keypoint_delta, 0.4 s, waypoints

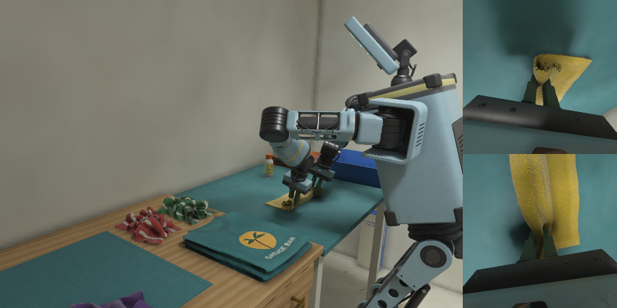R 384 549 1560, -30 95 1, -75 -25 61, 14. L 271 549 1429, -7 95 30, -77 -24 59, 13. Base. Camera 1381, 0 24 97, 100 -2 0

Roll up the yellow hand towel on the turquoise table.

R495491504538498467546514461 L498491502547514463539499469 B500500500
